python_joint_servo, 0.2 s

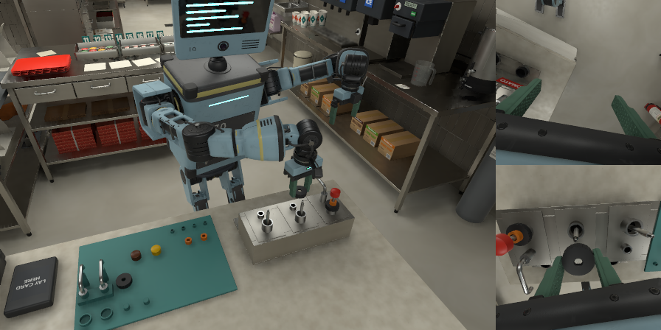R joints 109 1 -87 61 95 -96 -117, 523 23 217, 0 0 -100, -5 -100 0, 45. L joints 133 75 -96 117 -71 108 -135, 342 383 296, 0 0 -100, 0 100 0, 110. Torso joints 502. Base. Camera 1089 -547 906, -67 44 -60, 54 84 2
right.servo_j([1.895, 0.017, -1.515, 1.070, 1.653, -1.683, -2.036])
right.gripper.move(0.045)
left.servo_j([2.315, 1.315, -1.673, 2.048, -1.240, 1.884, -2.361])
left.gripper.move(0.110)
torso.move(0.502)
base.move(0.000, 0.000, 0.000)

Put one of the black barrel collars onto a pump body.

right.servo_j([1.890, 0.001, -1.517, 1.019, 1.646, -1.681, -2.070])
right.gripper.move(0.035)
left.servo_j([2.314, 1.314, -1.673, 2.047, -1.241, 1.884, -2.362])
